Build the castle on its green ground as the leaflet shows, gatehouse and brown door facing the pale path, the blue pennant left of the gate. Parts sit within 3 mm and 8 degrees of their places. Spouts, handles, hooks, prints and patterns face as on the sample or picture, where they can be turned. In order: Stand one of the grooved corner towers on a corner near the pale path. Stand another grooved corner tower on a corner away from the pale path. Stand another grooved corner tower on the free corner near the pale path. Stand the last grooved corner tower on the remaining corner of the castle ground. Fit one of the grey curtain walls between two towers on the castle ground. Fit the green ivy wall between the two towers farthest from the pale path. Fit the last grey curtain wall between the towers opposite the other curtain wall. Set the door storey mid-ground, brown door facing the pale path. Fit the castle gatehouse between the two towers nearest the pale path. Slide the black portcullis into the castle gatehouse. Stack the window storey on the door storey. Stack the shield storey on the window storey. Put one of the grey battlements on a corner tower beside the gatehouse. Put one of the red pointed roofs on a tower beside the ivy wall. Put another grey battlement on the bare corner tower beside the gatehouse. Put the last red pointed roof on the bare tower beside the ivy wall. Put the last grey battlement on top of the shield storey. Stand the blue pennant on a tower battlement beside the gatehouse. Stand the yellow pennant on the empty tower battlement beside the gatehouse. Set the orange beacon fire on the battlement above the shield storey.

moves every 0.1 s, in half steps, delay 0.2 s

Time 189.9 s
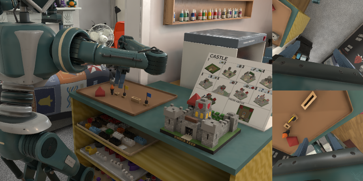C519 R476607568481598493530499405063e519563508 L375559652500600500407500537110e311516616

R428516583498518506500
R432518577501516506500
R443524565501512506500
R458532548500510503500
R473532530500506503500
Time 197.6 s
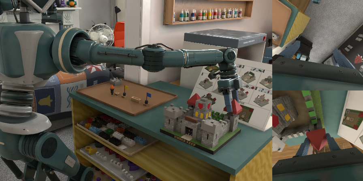C519 R599606495520596480569501573054e516553485 L375560652500600500407500537110e311516616

R500510500500500500500
R500512500
R500510500
R500510500
R500510500
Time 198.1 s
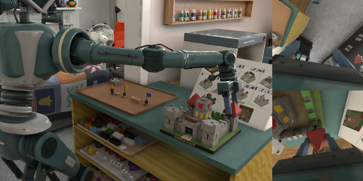C519 R599609495520596480569501572054e516553485 L375560652500600500407500537110e311516616

R500510500
R500506500
hold
R500502500
hold
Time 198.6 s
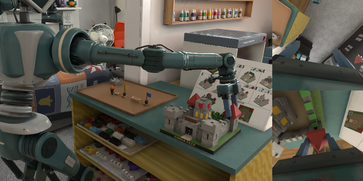C519 R599611495520596480569501572054e516553485 L375560652500600500407500537110e311516616

hold
R500502500500500500510
R500502500500500500509
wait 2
R500494500
R500486500
R500468500
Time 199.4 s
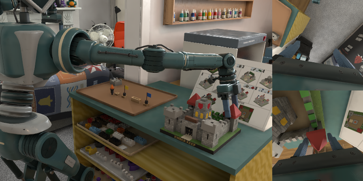C519 R599611495520596480569501572063e516553485 L375560652500600500407500537110e311516616

R500446500
R494436508
R482438522
R464454543502502501500
R444472564503502502500
